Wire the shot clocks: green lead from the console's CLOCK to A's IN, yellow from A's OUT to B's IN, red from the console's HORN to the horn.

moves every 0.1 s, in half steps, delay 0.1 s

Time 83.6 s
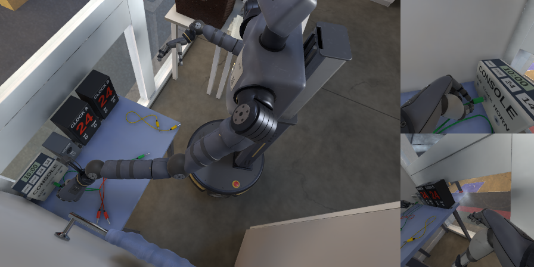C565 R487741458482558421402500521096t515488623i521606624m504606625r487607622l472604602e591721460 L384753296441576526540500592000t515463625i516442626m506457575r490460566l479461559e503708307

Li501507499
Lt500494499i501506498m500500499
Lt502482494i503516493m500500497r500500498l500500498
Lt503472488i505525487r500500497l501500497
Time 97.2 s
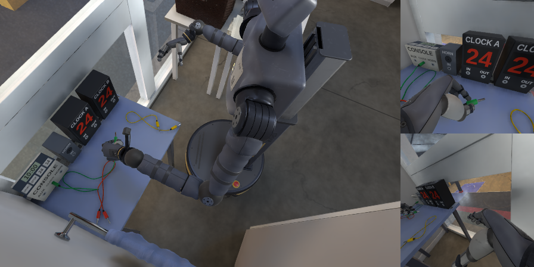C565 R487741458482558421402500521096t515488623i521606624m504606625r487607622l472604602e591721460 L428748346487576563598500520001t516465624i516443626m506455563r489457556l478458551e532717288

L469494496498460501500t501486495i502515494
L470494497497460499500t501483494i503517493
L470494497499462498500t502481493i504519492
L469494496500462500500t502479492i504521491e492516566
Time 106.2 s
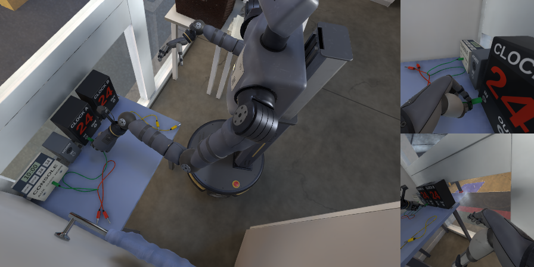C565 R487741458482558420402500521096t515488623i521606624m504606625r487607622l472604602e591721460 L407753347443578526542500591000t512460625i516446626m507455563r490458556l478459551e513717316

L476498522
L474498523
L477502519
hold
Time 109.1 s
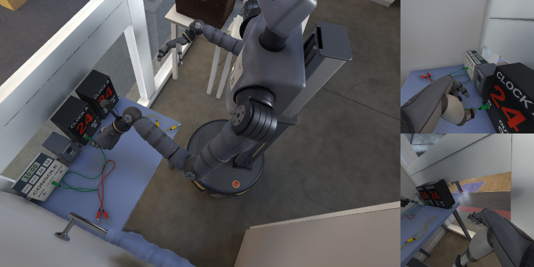C565 R487741458483558420402500521096t515488623i521606624m504606625r487607622l472604602e591721460 L416733344443577528543500590015t515474624i515432625m507457574r490460566l478461560e517718308

L511478495
hold
hold
hold
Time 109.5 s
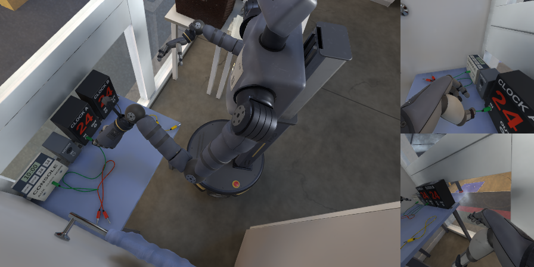C565 R487741458483558420402500521096t515488623i521606624m504606625r487607622l472604602e591721460 L419727342443577528543500590015t515474624i515432625m507457574r490460566l478461560e518718306

hold
L501500502
L503502512501504497500
L504506533501508494500e490496504
L508510559502512492500e482494509
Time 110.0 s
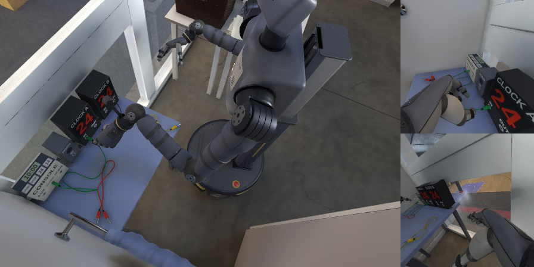C565 R487741458483558420402500521096t515488623i521606624m504606625r487607622l472604602e591721460 L419728344445578529545499589015t515474624i515432625m507457574r490460566l478461560e518718306

L516512579503518489500e477492516
L525514600505524485500e474490523
L534516615503530482500e469486529
L546518627499534479500e462482533
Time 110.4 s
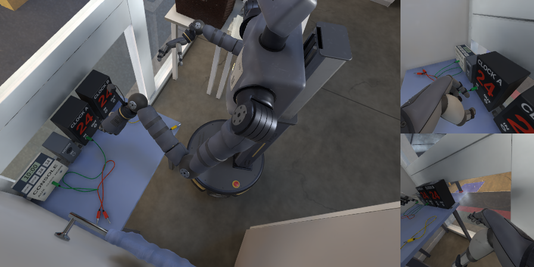C565 R487741458483558420402500521096t515488623i521606624m504606625r487607622l472604602e591721460 L424731364457582538557492581015t515474624i515432625m507457574r490460566l478461560e513716310

L558520631495536477500e458478538
L571522630491540475500e457474541
L586524623488542472500e455468542
L595528608481544474500e454462543
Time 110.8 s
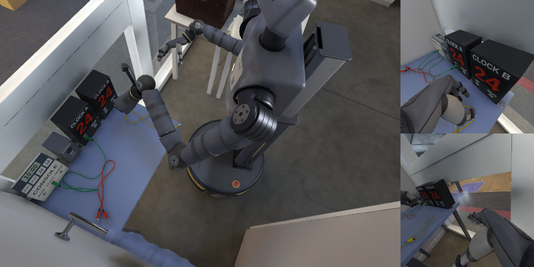C565 R487741458483558420402500521096t515488623i521606624m504606625r487607622l472604602e591721460 L439736392484589542576484563015t515474624i515432625m507457574r490460566l478461560e504711318

L600530589474544474500e455458545
L599534565468542475500e456456546
L594536541463540478500e457452545
L584536514458536481500e459448544
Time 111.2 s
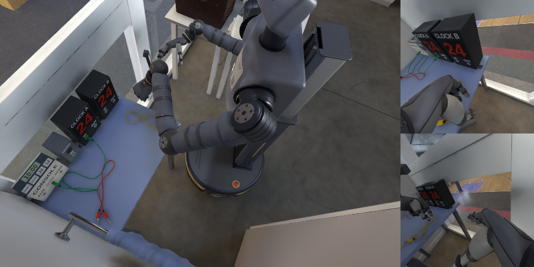C565 R487741458483558420402500521096t515488623i521606624m504606625r487607622l472604602e591721460 L461743409511597523589480541015t515474624i515432625m507457574r490460566l478461560e495703328

L572534491453532485500e464446544
L555532471450528488500e468444543
L536524456450522491500e471444541
L520516445449516494500e476446536
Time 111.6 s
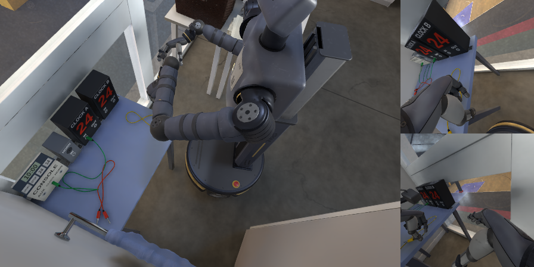C565 R487741458483558420402500521096t515488623i521606624m504606625r487607622l472604602e591721460 L477751403522595479595484526015t515474624i515432625m507457574r490460566l478461560e485688339

L510508440451512497500e481450533
L500502439455508500500e484452531
L491496440459504502500e486456527
L485490446464502503500e490462522
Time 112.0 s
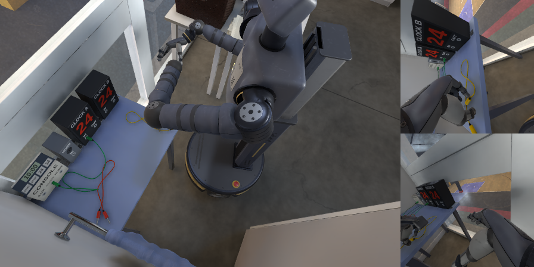C565 R487741458483558420402500521096t515488623i521606624m504606625r487607622l472604602e591721460 L477752390520584450597491524015t515474624i515432625m507457574r490460566l478461560e482680345

L483486454469500503500e494468520
L487486464476500503500e495474515
L489490471483500503500e496482509
L492492484489500502500e498488508
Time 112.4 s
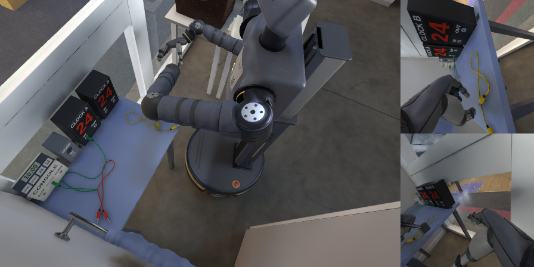C565 R487741458483558420402500521096t515488623i521606624m504606625r487607622l472604602e591721460 L474748379518572433597499525015t515474624i515432625m507457574r490460566l478461560e480672349

L496496493
hold
hold
L500502500i499500500
L502510499t500498500i500501500
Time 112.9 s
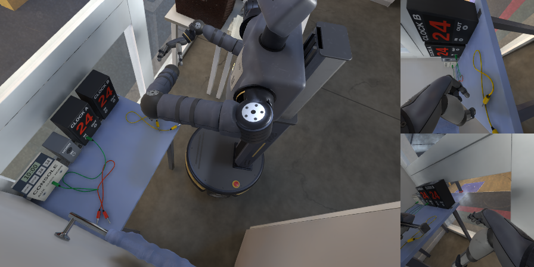C565 R487741458483558420402500521096t515488623i521606624m504606625r487607622l472604602e591721460 L473748378518570431597500525015t515474624i515432625m507457574r490460566l478461560e480671349

L503518501498498501500t501491498i501509498m500500498r500500498l501500499e509524499
L501532502t500497500i500503500m499500500r500501500l501500500e516540499
L502544503t500490498i501510498m500500498r500500498l500500498e521548499
L503546501t500501500i500499500m500500501r500500501l500500501e522548498
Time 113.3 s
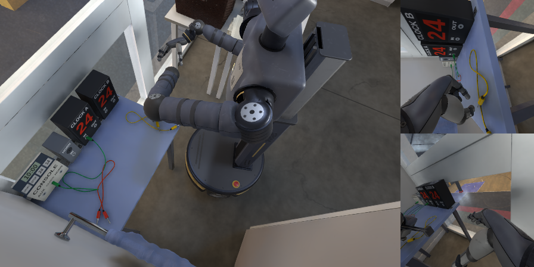C565 R487741458483558420402500521096t515488623i521606624m504606625r487607622l472604602e591721460 L473753378518570431597500526007t516469623i516437625m506457573r490460565l479461559e482676349

L503540501t499504501i499497501e521544496
L500526500l500500501e516530495
L500514500e510518496
L500506500t500501500i500499500
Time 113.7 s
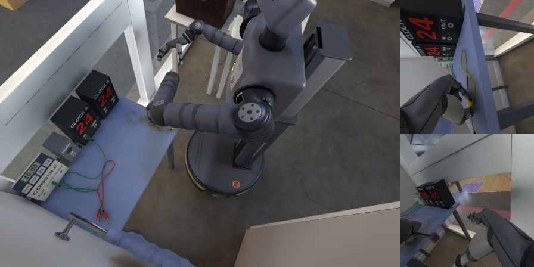C565 R487741458483558420402500521096t515488623i521606624m504606625r487607622l472604602e591721460 L474761378518570431597500526011t514471624i515435625m506457574r490460566l478461560e487686349

hold
Lt501500500
hold
Lt501497500i500504500
L499504498t501496500
L499506498i501505500e503510493
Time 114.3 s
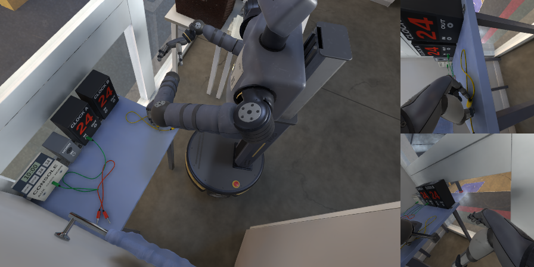C565 R487741458483558420402500521096t515488623i521606624m504606625r487607622l472604602e591721460 L473761379518570431597501526009t514470624i515436626m507457574r490460566l478461560e487686349

Lt501496500i501506500e505512492
Lt501496500i501506500
Li501507499
Lt500496500i501509499
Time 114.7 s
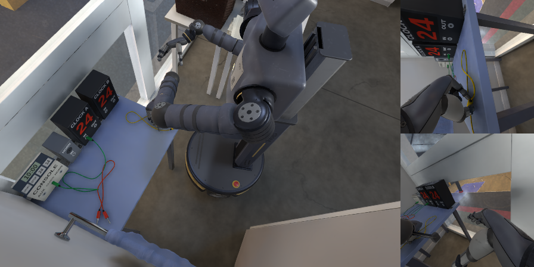C565 R487741458483558420402500521096t515488623i521606624m504606625r487607622l472604602e591721460 L473760378517570430597501526004t515466624i515438626m506457574r490460566l478461560e487687348

Lt500496500
L503506498t500501500i501509499
L503496498t501495499i502510497
L503484498t502487495i503518493m500500498r500500497l501499498e487482498
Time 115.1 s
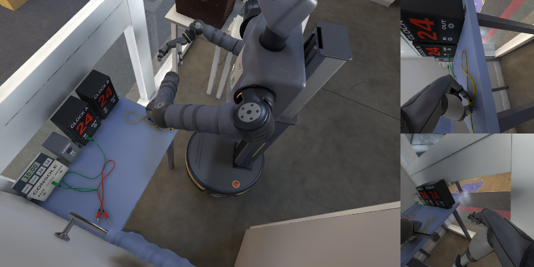C565 R487741458483558420402500521096t515488623i521606624m504606625r487607622l472604602e591721460 L473760378517570430597501526002t514466625i515441627m506457574r490460566l478461560e487687348

L502470499t503478492i504520491m500500497e480464503
L501464502t502484495i502511496m500500497r500500497l501500497e480458505
L501476502t501488496i501509497m500500497r500500497l501500497e488472503
Li499510496m500500497r500500497
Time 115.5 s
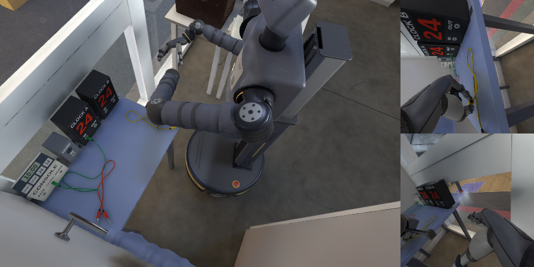C565 R487741458483558420402500521096t515488623i521606624m504606625r487607622l472604602e591721460 L474754378518570431597501525000t515465624i517443626m506457570r490460562l479461556e484680348

Lm500500497r500500497l500500498
Lt502489497m500500497r500500497l500500498
L500498500
L497496499501502497500m500500497r500499497l500499498
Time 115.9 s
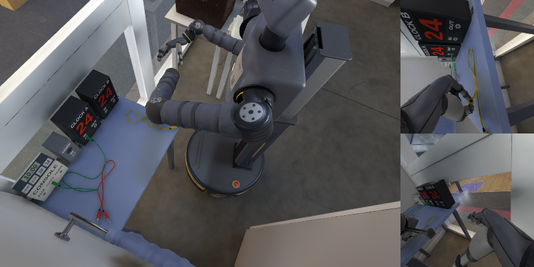C565 R487741458483558420402500521096t515488623i521606624m504606625r487607622l472604602e591721460 L474754378518570431597500526001t515465624i517443626m507457567r490460559l479460554e484680348

L492494498501506494500e495498484
L485488495503514489500e489498471
L480484491504522483500m500499498r499499499l500499498e486494462
L475478490503526479500e481482462
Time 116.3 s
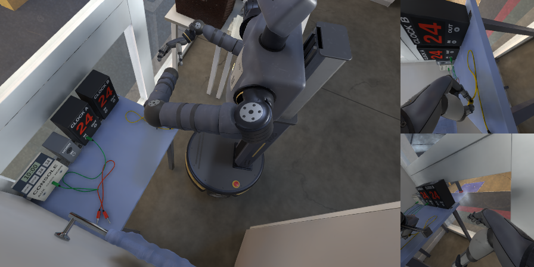C565 R487741458483558420402500521096t515488623i521606624m504606625r487607622l472604602e591722460 L471752378517570430598494518001t515465624i517443626m507457565r490459557l479459552e482680345

L475476490502528477500
L473476491500530477500t502488496m500499499r500498499
L473478491500530477500
L473480491500530477500
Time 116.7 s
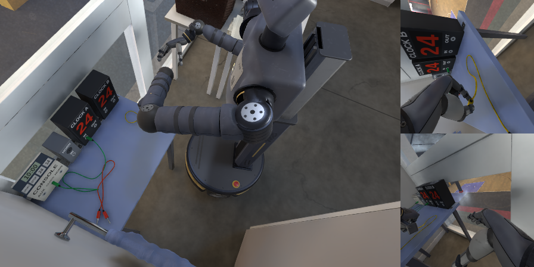C565 R487741458483558420402500521096t515488623i521606624m504606625r487607622l472604602e591721460 L465747376513568428597477496002t515465624i517442626m507455563r490458556l478459551e478674338

L472484489498530478500
L469490488496532479500
L470496490495532480500
L470498490495532480500
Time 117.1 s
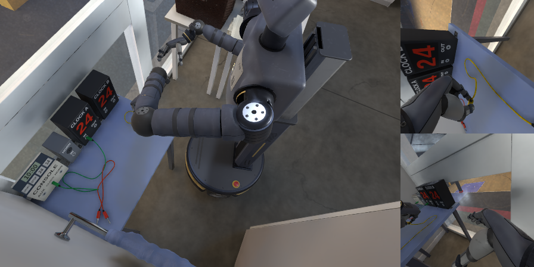C565 R487741458483558420402500521096t515488623i521606624m504606625r487607622l472604602e591721460 L459744373507564424589461475002t515465624i517442626m507455563r490457556l478459551e475668332

L469500488493532481500t502488496i501512496
L468500487492532484500t502489496i501511496
L469500488492534484500t502486495i501513495
L469502488490534485500t502484495i503515495
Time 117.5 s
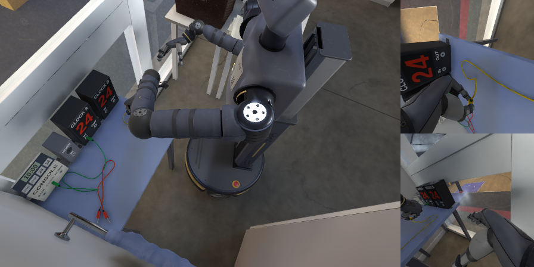C565 R487741458483558420402500521096t515488623i521606624m504606625r487607622l472604602e591721460 L451744370494559419571446456001t516465624i516442626m507455563r490457556l478459551e474664327

L468502487490534487500t501487496i502513496
L468500487491536489500t502485495i503515495
L468500487492536491500t502483494i503518493
L470500486493536493500t502481493i503521492
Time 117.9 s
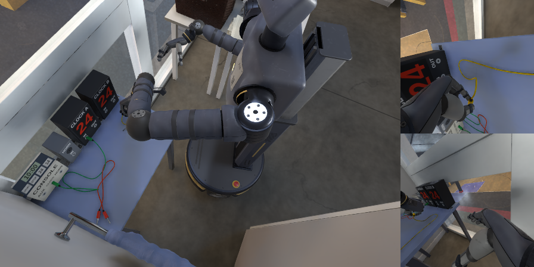C565 R487741458483558420402500521096t515488623i521606624m504606625r487607622l472604602e591721460 L444744368480555419555438445001t516464624i516442626m507455563r490457556l478459551e473662325

L468500487493536493500t502478491i503523490
L468500487494536494500t502480492i503520492
L466500483493536497500t502483493i503517493
L466500483496538498500t502485495i503515495
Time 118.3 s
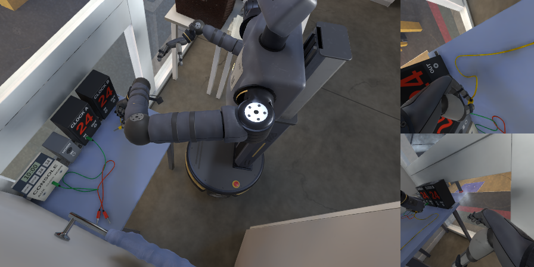C565 R487741458483558420402500521096t515488623i521606624m504606625r487607622l472604602e591721460 L436744365461552424536432436000t516464624i516442626m507455563r490457556l478459551e473660321

L466500483497538499500t501490497i502511497e499482472
L466500483497538499500e500480469
L469500484499538498500e501482467
L470502486502538499500i502512496
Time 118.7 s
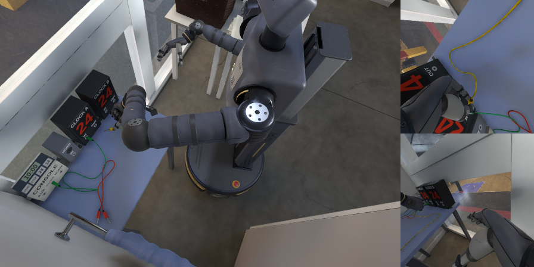C565 R487741458483558420402500521096t515488623i521606624m504606625r487607622l472604602e591721460 L428744362441550437515430430002t516465624i516442627m507455563r490457556l478459551e473656315

L473506486503538501500t501488496i502513495
L478512490503538501500t501489497i502511496
L484518493504538500500i501511496e508508464
L488522496506538499500t501489496e512520459
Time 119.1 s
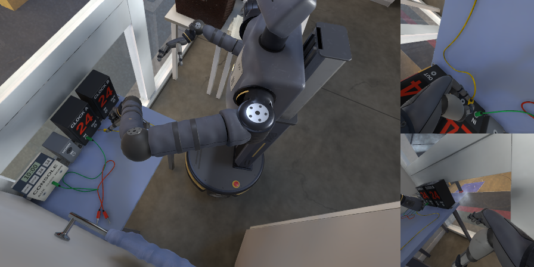C565 R487741458483558420402500521096t515488623i521606624m504606625r487607622l472604602e591722460 L422747361424551460492432428002t516465624i516442626m507455563r490457556l478459551e474655305

L490524499506538499500e510514468
L492524498506534499500e506506482
L492520498504530500500e505502485
L496512500503522498500e504504488
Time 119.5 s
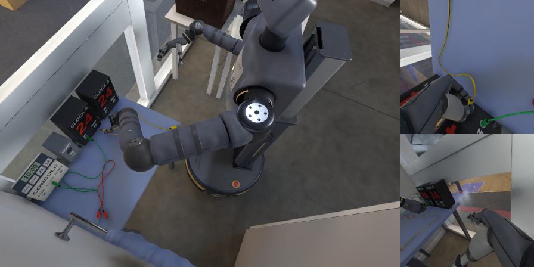C565 R487741458483558420402500521096t515488623i521606624m504606625r487607622l472604602e591721460 L419751361418553480475434429002t516465624i516442626m507455563r490457556l478459551e475657300

L497508499503512498500e504504491
L499504498502506499500e503504493
Le500502500
L501500502
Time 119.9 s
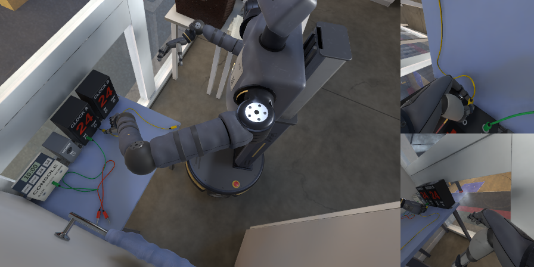C565 R487741458483558420402500521096t515488623i521606624m504606625r487607622l472604602e591721460 L419753361417554489468436431002t516465624i516442626m507455563r490457556l478459551e476658298

hold
hold
hold
L497500502499502498500
L493498504498506497500e497496507
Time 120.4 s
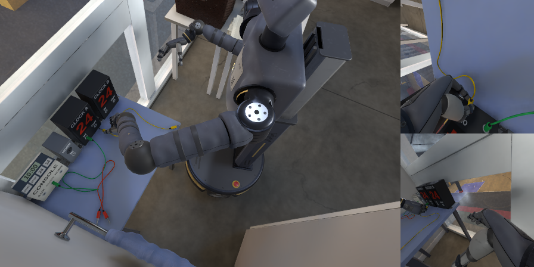C565 R487741458483558420402500521096t515488623i521606624m504606625r487607622l472604602e591721460 L419753361417554489468436431002t516465624i516442626m507455563r490457556l478459551e476658298

L487498506498508497500e496494509
L484498508500506496500e492490521
L480496510500504496500t500489496e494490520
L481496512499504498500e497500514
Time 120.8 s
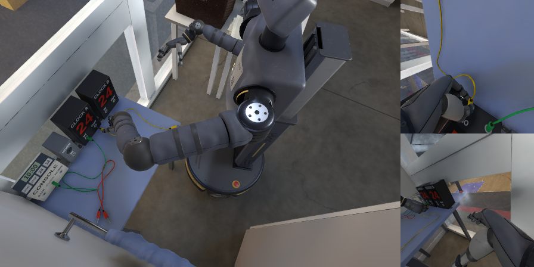C565 R487741458483558420402500521096t515488623i521606624m504606625r487607622l472604602e591721460 L416753363418556492463436433002t516465624i516442626m507455563r490457556l478459551e475656301

L486500508e497506511
L490500504e501506502
Le502506496
hold
